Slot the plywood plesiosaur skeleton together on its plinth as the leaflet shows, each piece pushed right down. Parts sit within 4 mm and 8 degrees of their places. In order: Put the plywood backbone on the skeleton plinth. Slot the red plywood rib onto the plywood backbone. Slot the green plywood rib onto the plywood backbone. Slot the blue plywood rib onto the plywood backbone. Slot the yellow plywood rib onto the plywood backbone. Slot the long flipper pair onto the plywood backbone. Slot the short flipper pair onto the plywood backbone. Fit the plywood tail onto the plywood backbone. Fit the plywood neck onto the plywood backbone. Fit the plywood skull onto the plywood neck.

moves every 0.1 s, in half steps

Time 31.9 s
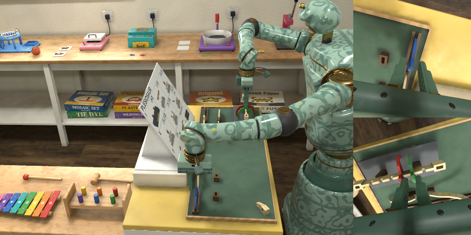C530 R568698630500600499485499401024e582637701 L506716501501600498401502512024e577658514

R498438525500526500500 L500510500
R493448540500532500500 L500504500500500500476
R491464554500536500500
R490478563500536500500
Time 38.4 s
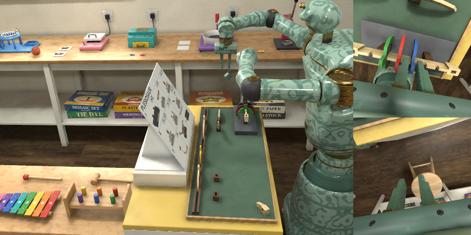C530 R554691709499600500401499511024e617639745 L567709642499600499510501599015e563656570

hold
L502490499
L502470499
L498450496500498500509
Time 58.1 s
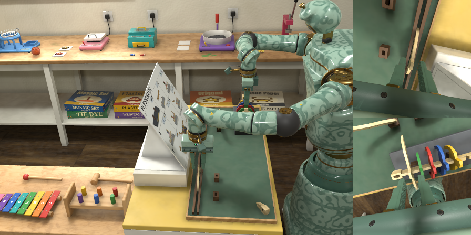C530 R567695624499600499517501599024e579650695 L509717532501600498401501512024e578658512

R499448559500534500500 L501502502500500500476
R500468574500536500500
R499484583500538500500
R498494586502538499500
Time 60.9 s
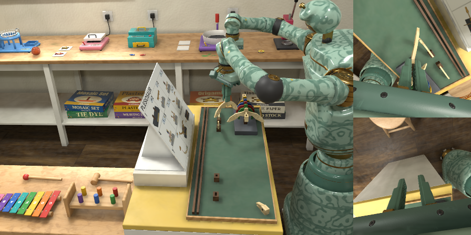C530 R564690724499600500599501488024e628653753 L542682600499600498449501586005e568638534

L551500598500528500500
R502500499 L549498597500528500500
L549498599502528499500
L551500598502528499500
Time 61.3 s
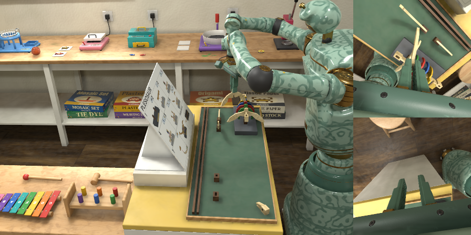C530 R564690723499600500599501488024e628653753 L552682621499600498468501595005e565637552

L550500596502528499500
L550500596502530499500
L549504597500530500500
L545522589501528502500
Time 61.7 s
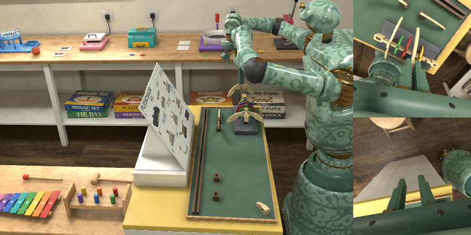C530 R564690723499600500599501488024e628653753 L563682642499600498489502599005e565637571

L541542578503526501500
L527566552503526501500
L515578529503522501500
L505566511502514499500
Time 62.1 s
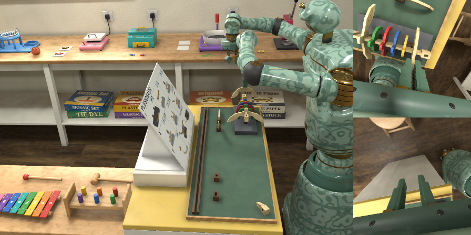C530 R564690723499600500599501488024e628653753 L569695654499600499508501600005e566647583

L501542502
L499520498
hold
hold
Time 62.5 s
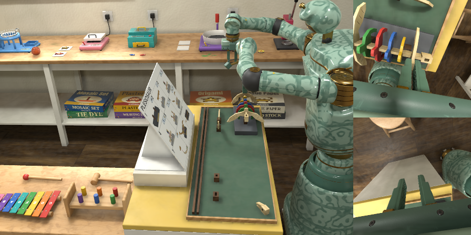C530 R564690723499600500599501488024e628653753 L569701655499600499510501599005e566652583

hold
L502502499
L502506499501500502500
L502510499
L502514499
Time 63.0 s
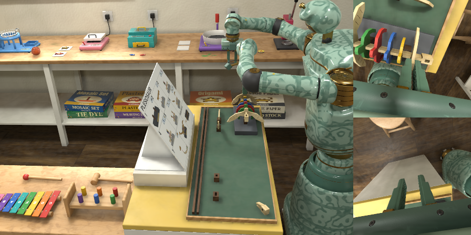C530 R564690723499600500599501488024e628653753 L569703655498600499510501600005e566653583

L502514499
L500514500
L500514500
L502516499
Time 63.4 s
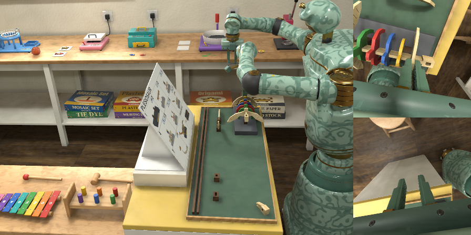C530 R564690723499600500599501488024e628653753 L569706655498600499510501599005e566655583

L502518499
L500516500
hold
hold
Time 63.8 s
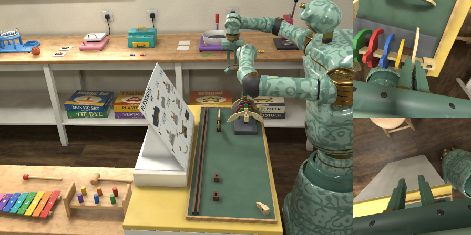C530 R564690723499600500599501488024e628653753 L569708655498600499510501599005e566657583

hold
L502504499500500500510
hold
hold
hold
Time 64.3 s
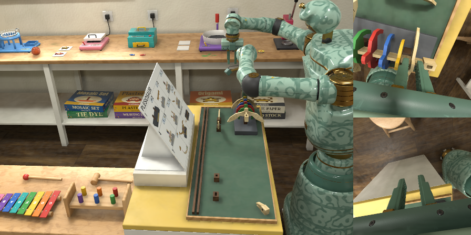C530 R564690723499600500599501488024e628653753 L569709655498600499510501599015e566658583

L500494500
L500476500
L500456500500498500509
L497444497500488500500
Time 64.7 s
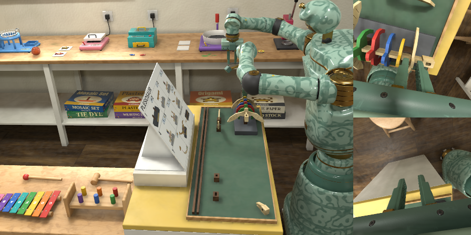C530 R564690723499600500599501488024e628653753 L569704655498600499509501600016e566654583

L489442494500474500500
L478452490500466500500
L470464487500464500500
L464474483500462500500
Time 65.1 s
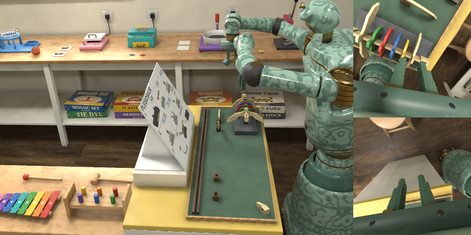C530 R564690723499600500599501488024e628653753 L565694653498600499487500599024e566645581

L461482480500462500500
L459490481500462500500
L458494479500462500500
L458498479500462500500
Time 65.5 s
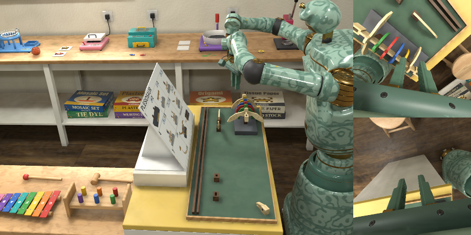C530 R564690723499600500599501488024e628653753 L556692649499600499460500592024e565641577

L458500479500462500500
L456502480500462500500
L457504482500462500500
L459510481501462502500
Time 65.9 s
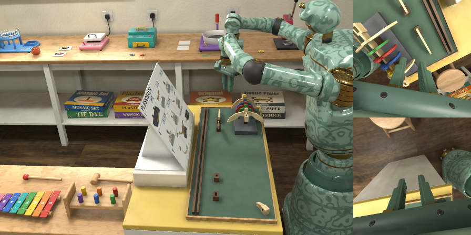C530 R564690723499600500599501488024e628653753 L547692644499600499436500577024e565640575

L463518481501462502500
L469528483500462500500
L473534488500462500500
L481540491500462500500
